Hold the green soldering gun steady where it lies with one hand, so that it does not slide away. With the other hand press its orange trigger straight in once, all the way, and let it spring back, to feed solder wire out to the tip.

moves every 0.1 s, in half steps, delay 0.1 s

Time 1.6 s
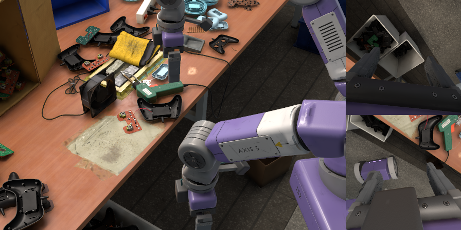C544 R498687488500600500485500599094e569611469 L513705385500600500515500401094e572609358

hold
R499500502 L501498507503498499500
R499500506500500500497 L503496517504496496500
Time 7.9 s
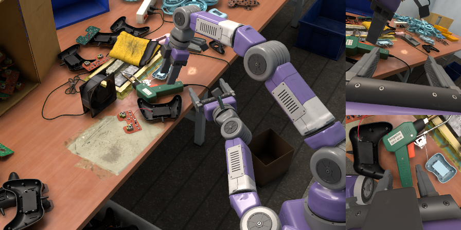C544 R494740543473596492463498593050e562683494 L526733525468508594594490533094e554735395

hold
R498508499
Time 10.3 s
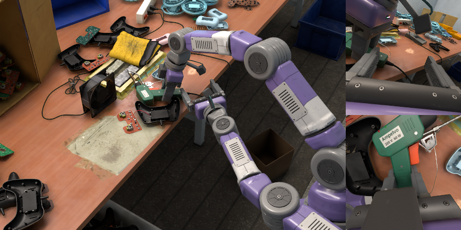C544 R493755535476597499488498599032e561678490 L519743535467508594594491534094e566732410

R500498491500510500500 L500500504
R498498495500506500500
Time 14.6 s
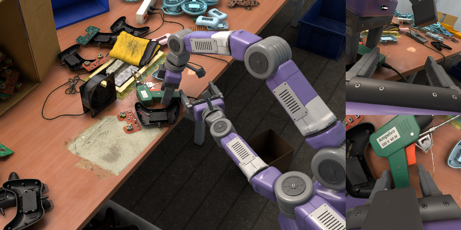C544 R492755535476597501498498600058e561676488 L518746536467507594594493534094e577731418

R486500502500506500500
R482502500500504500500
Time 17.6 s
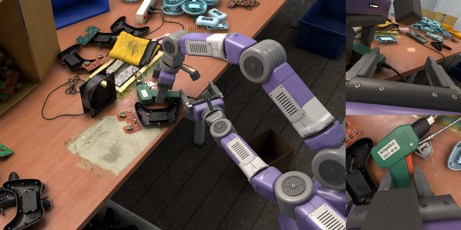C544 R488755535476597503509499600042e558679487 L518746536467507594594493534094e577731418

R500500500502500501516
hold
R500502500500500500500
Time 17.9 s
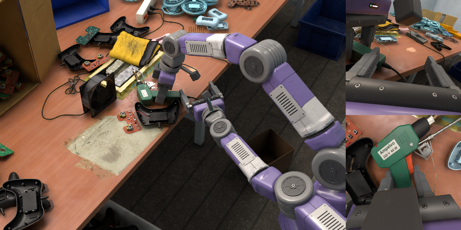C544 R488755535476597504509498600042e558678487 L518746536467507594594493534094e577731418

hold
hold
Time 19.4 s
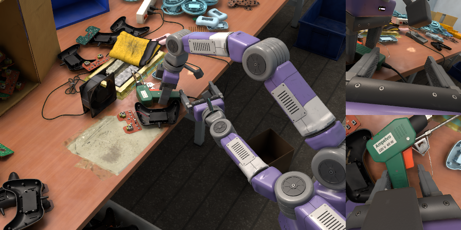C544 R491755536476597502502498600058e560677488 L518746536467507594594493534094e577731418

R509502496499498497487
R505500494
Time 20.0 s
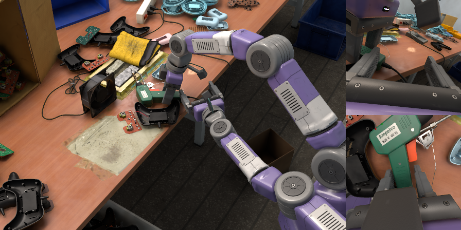C544 R494755534476597501499498600045e562675488 L518746536467507594594493534094e577731418

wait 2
R499502502500500500460 L500506500e480506486
R499502502500500500460 L499500497
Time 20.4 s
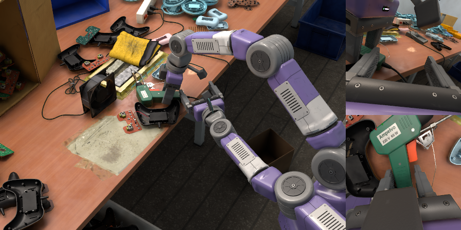C544 R494755534476597501499498600045e562675488 L518746536467507594594493534094e577731418

R498502499500500500460 L503492490
R500500500500500500463 L505484480
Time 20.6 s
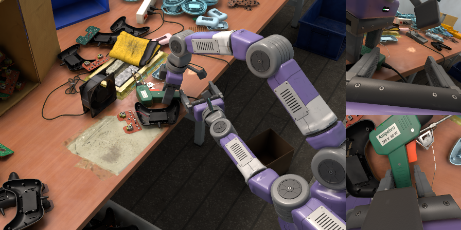C544 R493755534476597501499498600036e562675488 L518746536467507594594492534094e573732416

R501500503500498500500 L512482468
R501500507500492500500 L514484460
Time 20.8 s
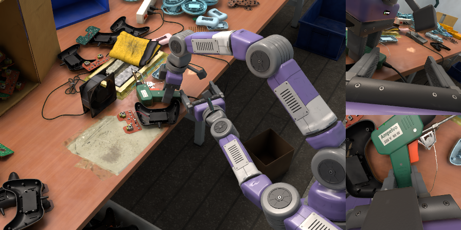C544 R493755534476597501499498600032e562675488 L519744534467508594594491534094e566734410

R500500513500484500500 L515482456e447506437
R500500518500478500500 L517478457e453492442
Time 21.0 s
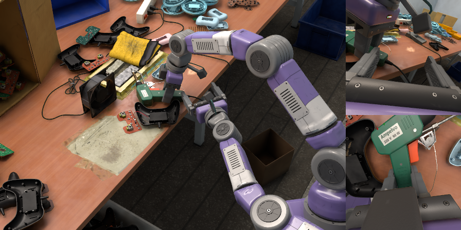C544 R493755535476597501496498600032e562675488 L520742530466508594594491534094e560737402

R500500522500474500500 L516474459e460484451
R501500525500472500500 L515470461e464474455
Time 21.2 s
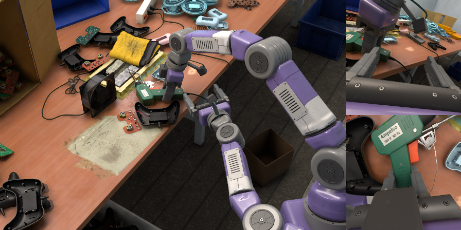C544 R493755537476597499488498599032e562678490 L522740525466508594594491534094e554736396

R502500523500472500500 L515468463e468466461
R501500521500474500500 L514470464e472464461
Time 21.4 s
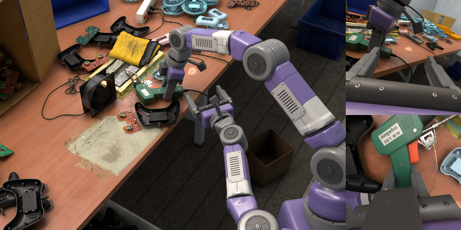C544 R493755540476597496477498597032e561682492 L524737520466508594594491534094e550734391

R499500515500480500500 L511476474e482476473
R499500511500488500515 L506486483
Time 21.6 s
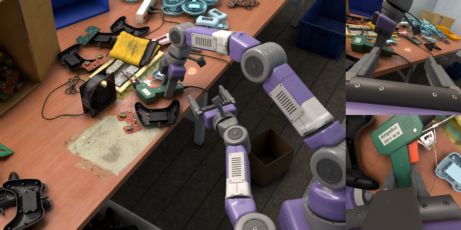C544 R494755542477597494468498595032e560686494 L525733516467508594594491534094e547730386

R500500504500494500500 L505492491
hold
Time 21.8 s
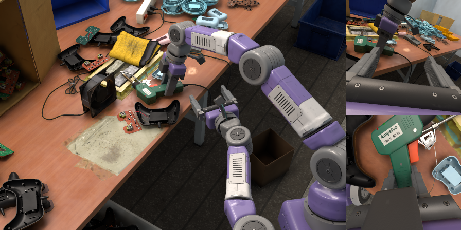C544 R494755543477597493463498593032e560688495 L526732514467508594594491534094e546729384

R500500500
hold
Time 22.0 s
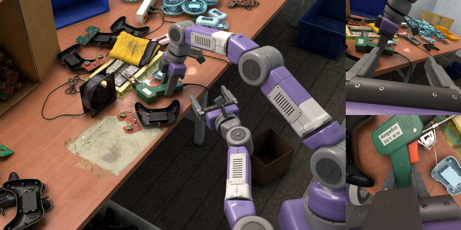C544 R494755543477597493462498592032e560688495 L526731514467508594594491534094e546728384

hold
hold
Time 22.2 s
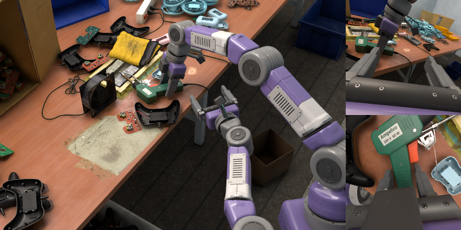C544 R494755543477597493462498592047e559689495 L526731514467508594594491534094e546728384

hold
hold
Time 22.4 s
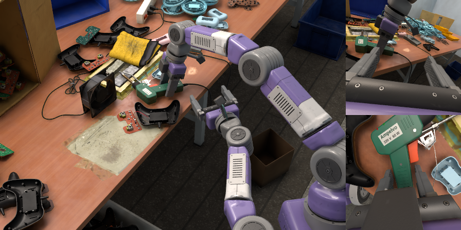C544 R494755543477597493462498592047e559689495 L526731514467508594594491534094e546728384

hold
R500498500
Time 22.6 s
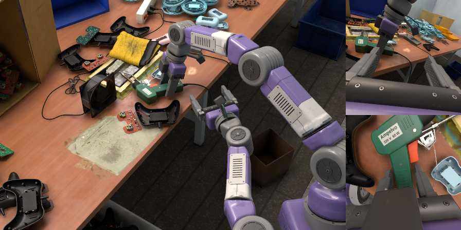C544 R494755543477597493462498593047e559689495 L526731514467508594594491534094e546728384

R500492500
R500484500500500500503
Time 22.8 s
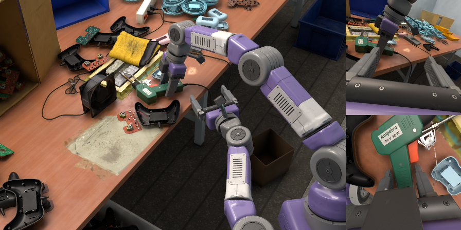C544 R494755543477597493462498593047e559689495 L526731514467508594594491534094e546728384

R500470500
R502456501500500500512
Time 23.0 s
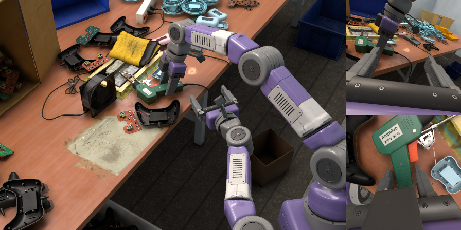C544 R494753543477597493462498593047e560688495 L526731514467508594594491534094e546728384

R502444501
R504436502500500500526
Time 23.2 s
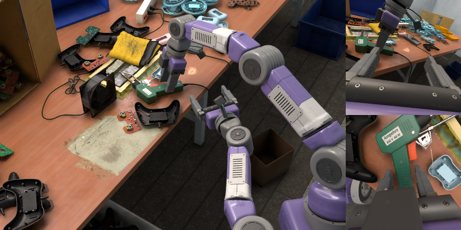C544 R494749543477597493462498593048e560687494 L526731514467508594594491534094e546728384

R504434500
R506436501500500500507
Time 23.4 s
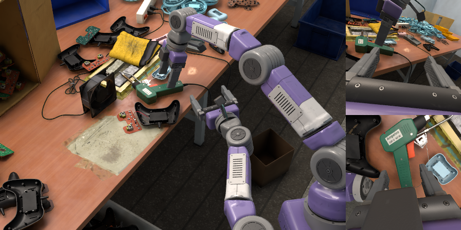C544 R494742544477597493462498593073e559687494 L526731514467508594594491534094e546728384

R504452502
R504470502
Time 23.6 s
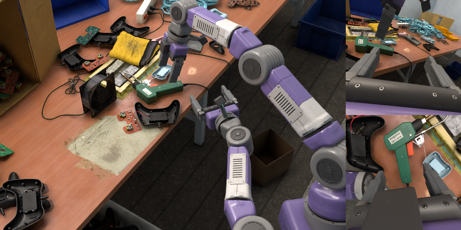C544 R495734544477597493462498593080e559687494 L526731514467508594594491534094e546728384

R502488501
hold
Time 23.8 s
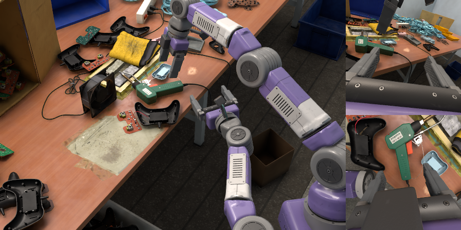C544 R495731544477597493462498593080e558689494 L526731514467508594594491534094e546728384

hold
R500500500
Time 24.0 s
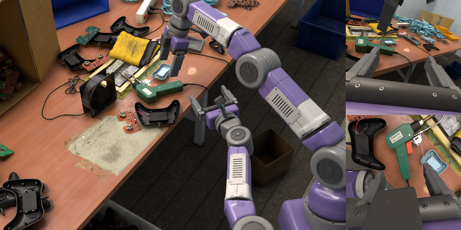C544 R495730544477597493462498593080e557690494 L526731514467508594594491534094e546728384

hold
hold
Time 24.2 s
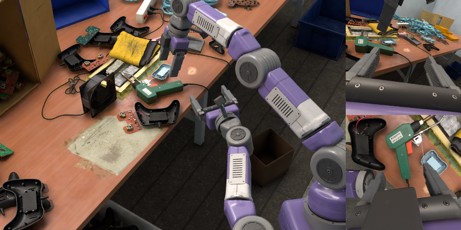C544 R495730544477597493462498593080e557690494 L526731514467508594594491534094e546728384

hold
hold
